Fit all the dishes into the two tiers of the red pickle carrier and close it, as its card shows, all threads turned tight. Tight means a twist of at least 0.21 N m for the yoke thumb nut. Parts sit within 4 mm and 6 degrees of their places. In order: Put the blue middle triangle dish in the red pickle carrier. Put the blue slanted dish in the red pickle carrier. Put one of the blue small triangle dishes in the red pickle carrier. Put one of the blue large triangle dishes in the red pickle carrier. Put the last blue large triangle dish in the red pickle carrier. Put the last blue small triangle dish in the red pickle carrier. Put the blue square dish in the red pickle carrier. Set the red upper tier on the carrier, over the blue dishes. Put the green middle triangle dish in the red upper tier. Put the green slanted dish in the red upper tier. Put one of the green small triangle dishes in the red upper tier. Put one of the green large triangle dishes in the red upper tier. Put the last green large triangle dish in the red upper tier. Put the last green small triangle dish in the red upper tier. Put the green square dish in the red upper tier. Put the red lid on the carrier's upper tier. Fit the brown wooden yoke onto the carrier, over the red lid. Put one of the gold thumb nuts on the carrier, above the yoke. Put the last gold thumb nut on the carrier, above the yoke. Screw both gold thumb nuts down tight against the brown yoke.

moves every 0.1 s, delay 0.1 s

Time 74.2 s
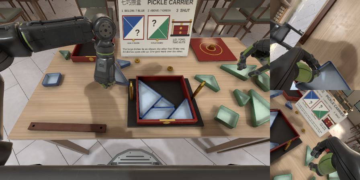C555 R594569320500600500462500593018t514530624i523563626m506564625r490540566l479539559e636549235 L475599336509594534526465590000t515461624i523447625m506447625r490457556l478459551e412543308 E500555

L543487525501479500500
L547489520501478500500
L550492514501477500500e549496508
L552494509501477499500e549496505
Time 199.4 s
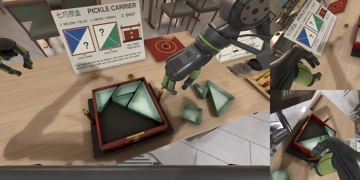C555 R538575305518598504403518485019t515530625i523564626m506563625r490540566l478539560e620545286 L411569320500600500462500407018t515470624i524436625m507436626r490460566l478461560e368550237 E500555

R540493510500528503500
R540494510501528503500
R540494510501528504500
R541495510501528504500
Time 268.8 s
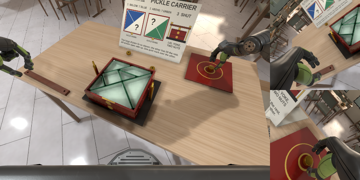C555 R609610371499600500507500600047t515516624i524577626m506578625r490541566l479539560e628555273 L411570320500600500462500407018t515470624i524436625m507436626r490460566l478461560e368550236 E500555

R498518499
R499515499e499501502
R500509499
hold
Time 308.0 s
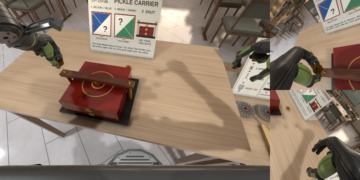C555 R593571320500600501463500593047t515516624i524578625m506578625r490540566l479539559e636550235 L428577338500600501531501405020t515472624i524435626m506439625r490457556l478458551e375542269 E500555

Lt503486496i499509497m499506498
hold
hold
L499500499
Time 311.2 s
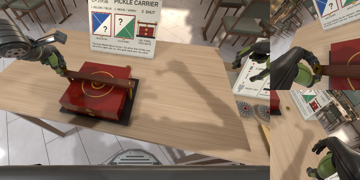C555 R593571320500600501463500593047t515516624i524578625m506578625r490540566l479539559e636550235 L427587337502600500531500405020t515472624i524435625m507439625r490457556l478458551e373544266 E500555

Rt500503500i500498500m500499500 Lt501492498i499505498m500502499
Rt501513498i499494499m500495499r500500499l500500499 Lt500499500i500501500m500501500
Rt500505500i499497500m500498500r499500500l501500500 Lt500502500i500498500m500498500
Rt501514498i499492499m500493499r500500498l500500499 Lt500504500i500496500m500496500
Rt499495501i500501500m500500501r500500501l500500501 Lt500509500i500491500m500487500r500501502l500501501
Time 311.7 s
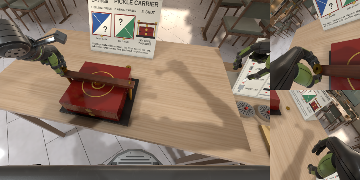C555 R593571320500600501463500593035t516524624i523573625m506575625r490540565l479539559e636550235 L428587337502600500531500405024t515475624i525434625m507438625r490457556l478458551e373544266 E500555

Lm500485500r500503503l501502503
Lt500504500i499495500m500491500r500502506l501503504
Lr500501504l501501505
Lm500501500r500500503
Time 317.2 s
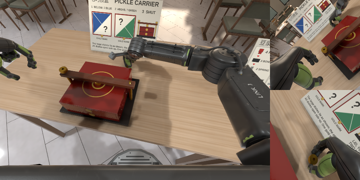C555 R492622375500600500468500595029t515525624i523570625m506569625r490540566l479539560e568562315 L411570320500600500462500407041t515482624i524425625m507425625r490460566l479461559e368550236 E500555

Rt500504500i500496500m500495500
Rt500499500i500496501m500499500
Ri500499500
Rt501507498m500496498r500500499l500500499
Rt501513497i500498499m500494498r500500497l501500497
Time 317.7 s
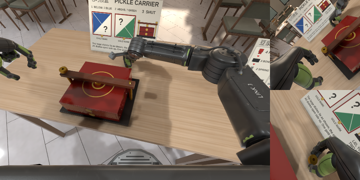C555 R492622376500600500468500595025t515525625i523566626m506566626r490540566l479539560e568562315 L411570320500600500462500407041t515482624i524425625m507425625r490460566l479461559e368550236 E500555

Rt501510498i500498499m500496498
Rt501509498i500496499m500495498r500500497l501501497
Ri499496499m500494498r500500497l501500497
Rr500500497l500500498
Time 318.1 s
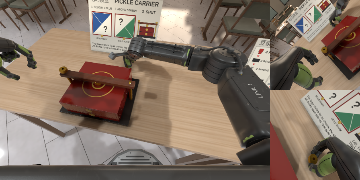C555 R492622375500600500468500595022t515529624i524567625m506565625r490540563l479539557e568562315 L411570320500600500462500407041t515482624i524425625m507425625r490460566l479461559e368550236 E500555

Rr500500497l500500498
R501498499t500509498r500500497l500500498
R501490499
R501478498t500510498r500501498l500501498
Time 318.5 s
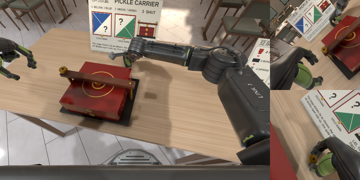C555 R492622375500600500468500595022t515528624i523567625m506565625r490540559l479540554e568562315 L411570320500600500462500407041t515482624i524425625m507425625r490460566l479461559e368550236 E500555

R501466496e503479502
R502457493i500495499
R503451487t501512497m500494498r499501499l500501499
R503449479t501513496i499494498m500493497
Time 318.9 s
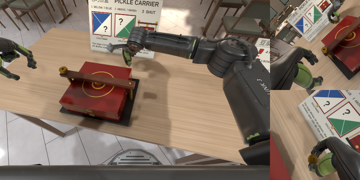C555 R492609374500600500468500595022t515529624i523567625m506565625r491541557l479540552e570555315 L411570320500600500462500407041t515482624i524425625m507425625r490460566l479461559e368550236 E500555

R503452471r500501499l500501499
R504458463t501514496i499493498m500492497r500502499e513475496
R505466456e514478495
R505473452e512482495
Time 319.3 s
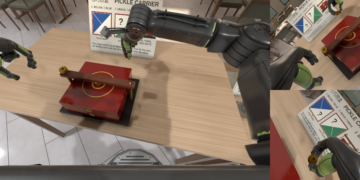C555 R493589362499600500468500595022t515529624i523566625m506565625r490542556l478542551e576544314 L411570320500600500462500407041t515482624i524425625m507425625r490460566l479461559e368550236 E500555

R505479448499501500500e511485495
R506484447e509486495
R506490449e506489496
R505494455e502493498
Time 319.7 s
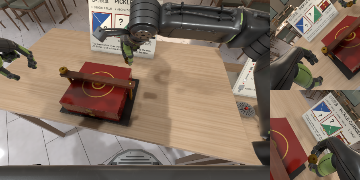C555 R495579340499600500469499595021t515529624i524566625m506565625r490543556l478542551e581537311 L411571320500600500462500407041t515482624i524425625m507425625r490460566l479461559e368550236 E500555

R504496463e499494499
R503498472e498494499
R502499482
R501499492
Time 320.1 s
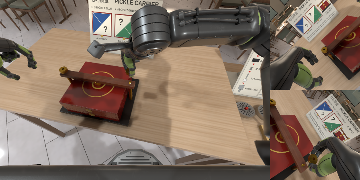C555 R497577325500600500469500595021t515529624i524566625m506565625r490543556l478542551e582534311 L411571320500600500462500407041t515482624i524425625m507425625r490460566l479461559e368550236 E500555

hold
hold
hold
hold
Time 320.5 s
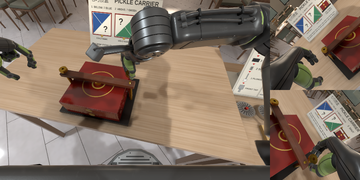C555 R497577323500600500469500595021t515529624i524566625m506565625r490543556l478542551e582533311 L411570320500600500462500407041t515482624i524425625m507425625r490460566l479461559e368550236 E500555

R501500498
R501503498500500501500
R501505498
R502505499500500501500
R501504499500500501500
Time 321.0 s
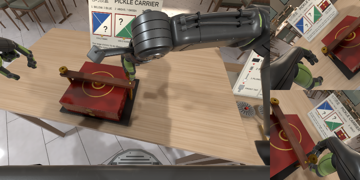C555 R497579322499600499469500595021t515529624i524566625m506565625r490543556l478542551e582535311 L411570320500600500462500407041t515482624i524425625m507425625r490460566l479461559e368550236 E500555

R501504499
R501504498
R501504498
R501505499
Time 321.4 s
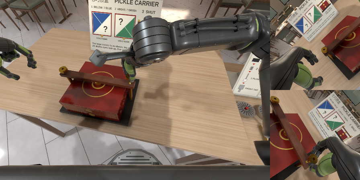C555 R497581322498600499469500595021t515529624i524566625m506565625r490543556l478542551e583536311 L411570320500600500462500407041t515482624i524425625m507425625r490460566l479461559e368550236 E500555

R501505499
R501504499
R501503499
R501503499
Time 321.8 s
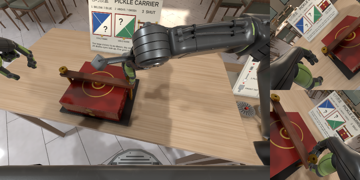C555 R497583322498600499469500595021t515529624i524566625m506565625r490543556l478542551e583538311 L411570320500600500462500407041t515482624i524425625m507425625r490460566l479461559e368550236 E500555

R501502499
R501501499
R501502499
R501502500
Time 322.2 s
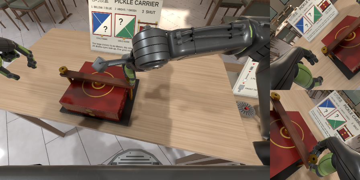C555 R497585322498600499469500595021t515529624i524566625m506565625r490543556l478542551e583539311 L411570320500600500462500407041t515482624i524425625m507425625r490460566l479461559e368550236 E500555

R501502500
R501502500
R501502500t501515496m500494498
R501499500
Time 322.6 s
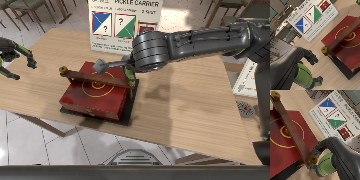C555 R497586322498600499469500595021t515528624i524566625m506564625r490543556l478542551e583539312 L411570320500600500462500407041t515482624i524425625m507425625r490460566l479461559e368550236 E500555

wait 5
Rt501513497i499494499m500495499
Rt500505499i500498500m500498500 Lt500499500i500501500
Rt500499500i500501500m500501500
Rt500498500i500503500m500503500
Rt500496500i500505500m500505500
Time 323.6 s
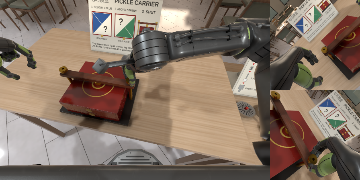C555 R497586323498600499469500595024t515526625i524567625m506565625r490543556l478542551e582539312 L411570320500600500462500407040t515481624i524426625m507425625r490460566l479461559e368550236 E500555

Rt500492500i500508500m500510500r500498504l500499503
Rt500492500i500505500r500499504
Rt500496500i500503500m500505500r500498507l501498506
Rl501499503
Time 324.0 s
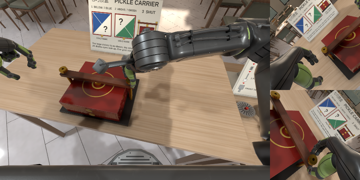C555 R497586323498600499469500595040t515519625i524574625m506575625r490542559l478541553e583539312 L411570320500600500462500407040t515481624i524426625m507425625r490460566l479461559e368550236 E500555

Rr500500503
Rr500500502l500500502
R501499499500496500500r500500502 L502499500500496500500
R501499499500490500500 L504499502500491500500
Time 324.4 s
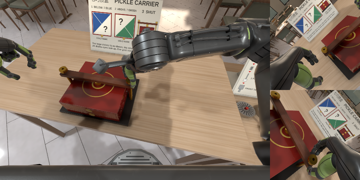C555 R497586323498600499468500595041t515519625i524574625m506575625r490541564l478540557e583539312 L411570320500600500463500407040t515481624i524426625m507425625r490460566l479461559e368550236 E500555

R502499499500484500500r500500501l500500502 L506499504500486500500
R502500499500480500500 L508498505500481500500
R501500499500477501500 L510499506500477501500
R500499499500473501500 L511500508500474501500
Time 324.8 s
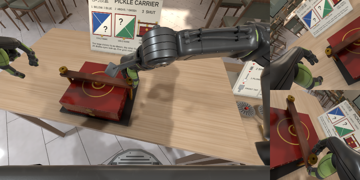C555 R497586322499600499445500584041t515519625i524574625m506575625r490541566l478540559e588541310 L413570322500600500487500401040t515481624i524426625m507425625r490460566l479461559e368549239 E500555

R501499499500471500500 L512500509500472500500
R501499499500471500500 L512499510500472500500
R501499499500471500500 L511500510500472500500
R501499499500471500500 L511500509500472500500
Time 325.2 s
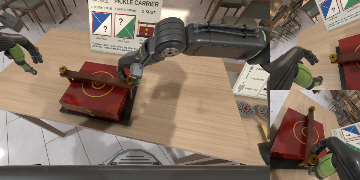C555 R497586322499600499415500553041t515519625i524574625m506575625r490541566l478540560e594545307 L418571327500600500528500404040t515481624i524426625m507425625r490460566l479461559e370546252 E500555

R501499499500471500500 L512501509500471501500e513486540
R501499499500470500500 L512501509500471501500
R501500499500470500500 L512501510500471500500
R501500499500471500500 L512504509499471500500e522482536
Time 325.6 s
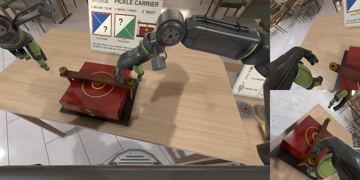C555 R497586322500600499401500511041t515519625i524574625m506575625r490541566l478540560e595549307 L422571331500600500566500425040t515481624i524426625m507425625r490460566l479461559e375540269 E500555

R500499499500471500500 L512505509500472500500e523475530
R501498499500470500500 L511504508501473501500e523476526
R501499499501470500500 L509506507500475501500e522482523
R501499499501471500500 L508508506500479500500e520486519
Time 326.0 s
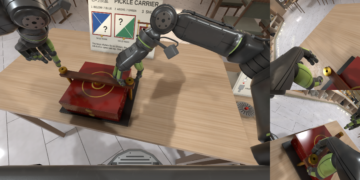C555 R497586322501600498404500473041t515519625i524574625m506575625r490541566l478540560e589553309 L426574335500600500589500454040t515481624i524426625m507425625r490460566l479461559e385532282 E500555

R501499499500471500500 L507510504500485500500e515488513
R500499499500471500500 L504511502500490500500e511490508
R500499499500470500500 L502508500500494500500e506494504
R501499499500470500500
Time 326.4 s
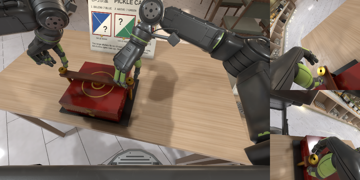C555 R497586322500600499429500430041t515519625i524574625m506575625r490541566l478540560e579554313 L429579337499600500598501478040t515481624i524426625m507425625r490460566l479461559e391526288 E500555

R501499499500471500500 L501499499
R501499499500472500500e474492505
R501498499500471500500e476479504 Le500500500
R501499499501472500500e476476503
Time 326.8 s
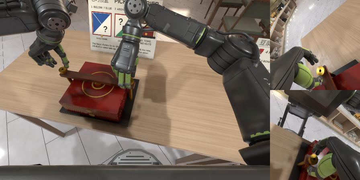C555 R497586322500600499466499406041t515519625i524574625m506575625r490541566l478540560e568553315 L429579337500600500598500479040t515481624i524426625m507425625r490460566l479461559e392526288 E500555

R501499499501474500500e479479501
R501498499500477500500e480480500
R501498500500482500500e484482499
R502500499500486500500
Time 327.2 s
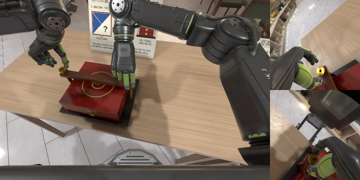C555 R497586322500600500504500400041t515519625i524574625m506575625r490541566l478540560e560543316 L429579337500600500598500479040t515481624i524426625m507425625r490460566l479461559e392525288 E500555

R502499499500491500500
hold
hold
L501507498501500500500e499499499
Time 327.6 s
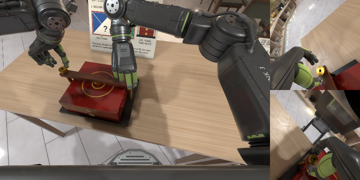C555 R497586322500600500515500401041t515519625i524574625m506575625r490541566l478540560e557541315 L429579337500600500598500479040t515481624i524426625m507425625r490460566l479461559e392525288 E500555

L501514497502500499500e500498499
L501514498e500497499
L501510499e502498501
L501505499e502499501
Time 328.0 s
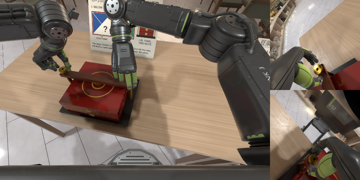C555 R497586322500600500514500401041t515519625i524574625m506575625r490541566l478540560e557541316 L429585337501600501598500479040t515481624i524426625m507425625r490460566l479461559e392525288 E500555

hold
hold
hold
R501499499500501500500t500506500i500495500m500495500 Lt500495500i500505500m500505500
R501499499500502500500 L501499499500502500500
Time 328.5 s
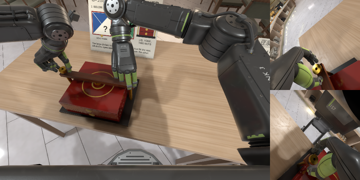C555 R497586322500600500514500401040t515519625i524574625m506575626r490541566l478540560e557541316 L429586337501600502598500479040t515481624i524426625m507425625r490460566l479461559e393524288 E500555

R501499499500503500500t500505500m500494500 L501499499500503500500i500505500m500505500
R501499498500506500500t500505500i500496500m500494500 L501499499500506500500t500496500i500505500m500505500
R501499498500515500500t500504500i500496500m500494500e510498500 L501498499500515500500t500496500i500505500m500505500
R501499499501525500500t500505500i500496500m500494500 L501498499500525500500t500496500i500505500m500505500
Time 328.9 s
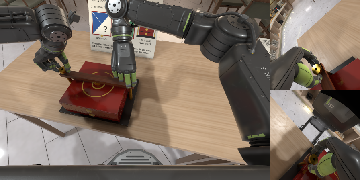C555 R497586322500600500506500400026t515526625i524568625m506567626r490541566l478540560e558541315 L429586337501600501596500471027t515475624i524433626m507433625r490460566l479461559e392524287 E500555

R502500499501537500500t500500499i500496500m500499499 L501499499501537500500t500496500i500500499m500505500
R502500499501547501500t500502500i499500500m500497499e543498495 L501499499501547499500t500499500i500502500m500501500e471512463
R501500499501552501500t501513497i499496499m499492497r500500499l501500499 L502499499501551499500t501488497i499508498m499505498r500500499l500500499
R501499500500552501500t502524492i498490497m499486495r500500497l501500497e546492487 L502499498501551500500t502477492i498514496m499510495r500500497l500500497
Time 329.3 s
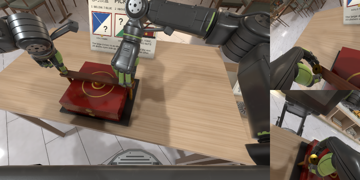C555 R497586322501600501449501414024t515527625i524566625m507567626r490541566l478540559e571541314 L429586337502600501563499422024t515473625i524433626m506435626r490460566l479461559e382528276 E500555

R501500500500550501500t503531488i498485495m499483493 L502499499501550500500t503470488i497518494m499515493l501500497
R501499500501548501500t502528489i498487495r500500497l501500497e535481483 L501498499501548500500t503472489r500500497
R501499500501545501500r500500497 L501498499501545499500t503472489i498519494m500515494r500500497l501499498
R501499500501543501500l500500498e517468483 L501498499501543499500l500500498
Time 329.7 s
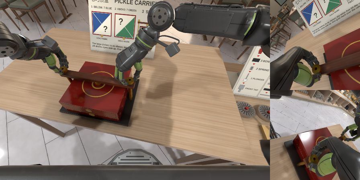C555 R497586322501600500404501472020t516530624i524564625m506566626r490540562l479540556e589535308 L429586337501600500494500400020t515470624i523434626m505436625r490460562l479461556e373538260 E500555

R501499500501540501500t501529489i498487496r500500497l500500498e506456482 L502498499500540499500r500500497l500500498
R502499500500535501500t501529488l500500498 L502498499500535500500l500500498
R502498501500532501500r500501497l500501498e488455483 L501498499501532500500i496517494r500499497l500499498
R502498501501531500500 L501498499501531500500
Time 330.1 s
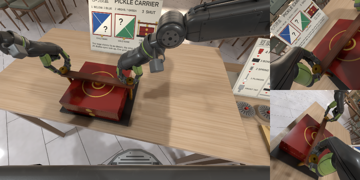C555 R497586322500600499404500528020t516530624i524564625m506566626r490540559l479540553e593519301 L429586337501600499441500419019t514470624i525436626m505436625r490460559l479460554e371541256 E500555

R502499501501531499500e483473491 L501498499500531500500t504474490i496515495m500514494r500499498l500499498
R502499501500531500500r499501499l500501498e491496502 L501498499500531500500t503480494i497513496m501511496
R502499501501531500500e494510510 L502498499500530500500t503479493i497514495m501511495r499499499
R502498501501529499500e491513513 L502498499500528500500t502479493l500499499
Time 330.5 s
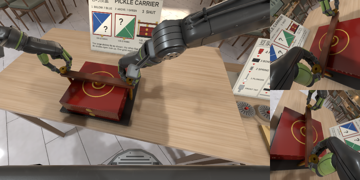C555 R497587322499600499426500567020t516530624i524565625m506566626r490542557l478541551e587508297 L429586337501600498411500454020t516471624i524435626m506436625r490459557l478459551e373541261 E500555

R502498501501523499500t500528488m499483492r500501499 L501498499501522500500t502479493i498513496r500499499
R502498501501519500500 L501498498501518500500t502476491i498515495m500511495r500498499
R503498501501518499500 L501498498500517500500t501479493i498513496m500510496
R503498501501518499500 L502498498500517500500t501478492i497514495
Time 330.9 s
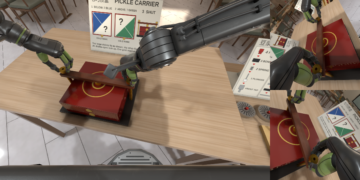C555 R497587322499600499452500588020t516530624i524564625m506565626r490543556l478542551e583510301 L429586337501600499401501486020t515471624i525435626m506436625r490457556l478458551e376539268 E500555

R503498501501518499500 L502498498500518500500t502475491i497515495m500513495
R503498501500526499500t499528489m500484493 L501498499500525501500t502478492i497514495m500511495
R503498502500540499500 L501498499500538501500e519495531
R503498502501549499500e450490501 L501498498500548500500t504475491i497515495m500513494
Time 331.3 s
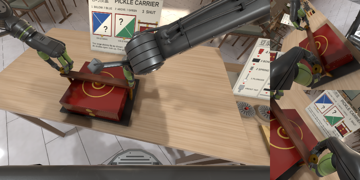C555 R497587322499600499485501599020t516530624i524564625m506565626r490543556l478542551e575508302 L429586337500600499402500521020t514471624i525436626m506436625r490457556l478458551e379539275 E500555

R504497501501552499500 L501498498500552500500t503479494i497513496m500511496
R504497501501548499500 L502498498500547500500
R504497500501539499500 L502498498500537501500t503479493e521495522
R504497499500526498500t500531488i499490497m499486494 L501498498500524501500
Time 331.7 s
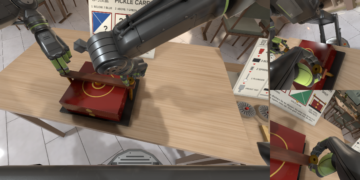C555 R497587322498600500553501585020t515528624i523562625m507564625r490543556l478542551e556505302 L430586337500600499439501580020t515472624i524436626m506437625r490457556l478458551e391538290 E500555

R504497499500512498500e491505503 L501498498500511500500m500510496
hold
Lt503475491i497514495m500511495
Lt503473490i497516495m499513494
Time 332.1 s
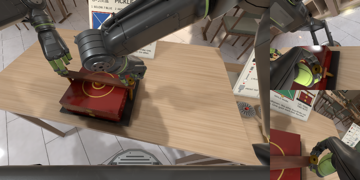C555 R497587322499600500566501575020t514528624i524562625m506565626r490543556l478542551e551507303 L430586337499600499453500588020t515472624i524436626m506437625r490457556l478458551e394536293 E500555

R502499499500500500500 Lt504471489i497516494
hold
Li497516494
hold
R501499499500500500500
Rt503531488m500485493
hold
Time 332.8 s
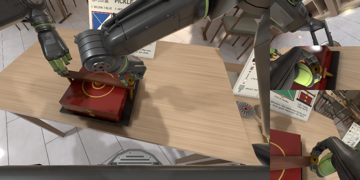C555 R496587322498600501567501575019t513529624i524561625m506565626r490543556l478542551e551507303 L429586337499600499453500588020t515472624i524436625m505437625r490457556l478458551e394537293 E500555

hold
R503498499499499499500t503522493i498494498m499489496 L501498499500498500500t503479493i498511496m500509496
R505497499499498498500t501507499i499498500m499497499 Lt501494499i499503499m500503499
R505497499500496498500t500499500i500501500m500501500 L501498499500496501500t500501500i500499500m500499500
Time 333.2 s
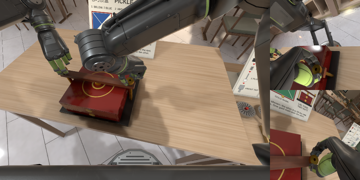C555 R496587322498600500566501575020t513528624i524562625m507565626r490543556l478542551e551507303 L429586337499600499452500588020t515472624i524436625m505437625r490457556l478458551e394537293 E500555

R504498499500494498500t499498500i500503500m500504500 L502498498500493501500t500504500i500497500m500497500
R503499498499486499500t499497499i500506500m500506500 L501498498500485500500t500505500i500495500m500495500
R502499498499475499500t500496499i500508500m500506500r500498503l500499501 L501499499500475500500t501506500i500494500m501493500r500501502l500501501
R502499498499462499500r500498506l500498505e530499500 L501499499500463500500t501503500i500496500m501495500r500502506l501502505e480502478
